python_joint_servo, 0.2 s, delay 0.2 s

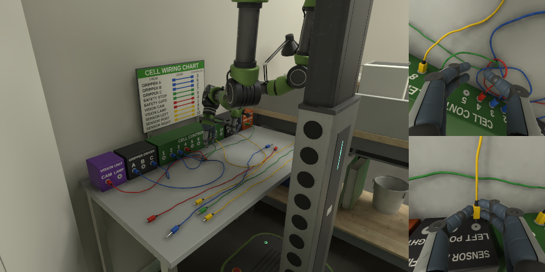R joints -13 -3 80 -34 -81 -75, 434 -187 849, 4 11 -99, -12 99 11, 8, tips 0 -14 144, 12 11 145, -12 11 146. L joints -30 -2 85 -22 -109 -37, 382 87 882, 9 -8 -99, -41 91 -11, 23, tips 0 20 145, 12 -20 147, -12 -20 147. Torso joints 826. Base. Camera -430 936 1397, 65 -66 -38, -72 -70 -2
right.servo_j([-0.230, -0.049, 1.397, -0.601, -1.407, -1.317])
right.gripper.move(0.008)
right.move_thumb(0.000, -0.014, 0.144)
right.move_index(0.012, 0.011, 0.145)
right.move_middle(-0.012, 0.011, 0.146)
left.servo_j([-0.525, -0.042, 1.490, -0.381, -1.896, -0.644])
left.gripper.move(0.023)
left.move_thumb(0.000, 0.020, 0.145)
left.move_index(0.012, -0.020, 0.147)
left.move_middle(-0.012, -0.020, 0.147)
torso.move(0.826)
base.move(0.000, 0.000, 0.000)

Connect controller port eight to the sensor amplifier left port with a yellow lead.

right.servo_j([-0.218, 0.004, 1.340, -0.604, -1.398, -1.324])
right.gripper.move(0.000)
right.move_thumb(0.000, -0.008, 0.143)
right.move_index(0.012, 0.006, 0.143)
right.move_middle(-0.012, 0.007, 0.145)
